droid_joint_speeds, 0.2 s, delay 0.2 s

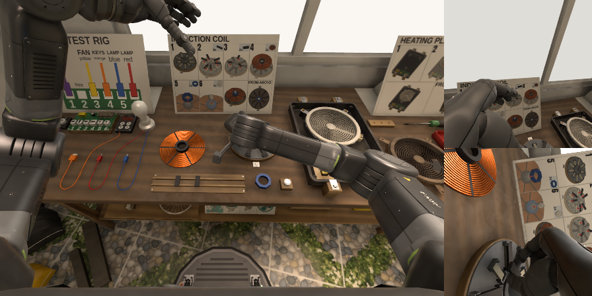R joints 58 25 -74 105 16 -83 28, 514 -71 69, 29 -41 -86, 82 57 0, 3, tips 15 34 124, 16 59 125, 7 45 63, -10 43 56, -22 41 51. L joints 68 29 -26 114 61 -86 71, 492 60 421, 9 -73 -68, -99 1 -14, 96, tips 15 12 123, 21 -106 124, 4 -106 125, -13 -107 122, -28 -104 102. Torso joints 304. Base. Head 0 52. Camera 83 0 586, 59 0 -81, 0 -100 0

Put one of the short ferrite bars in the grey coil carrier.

[0.00, 0.00, 0.00, 0.00, 0.00, 0.00, 0.00, 1.00, 0.000, 0.000, 0.000, 0.000, 0.000, 0.000, 0.000, 0.000, 0.000, 0.000, 0.000, 0.000, 0.000, 0.000, 0.000, 0.00, 0.00, 0.00, 0.00, 0.00, 0.00, 0.00, 0.00, 0.000, 0.000, 0.000, 0.000, 0.000, 0.000, 0.000, 0.000, 0.000, 0.000, 0.000, 0.000, 0.000, 0.000, 0.000, 0.000, 0.000, 0.000, 0.00, 0.00, 0.00]
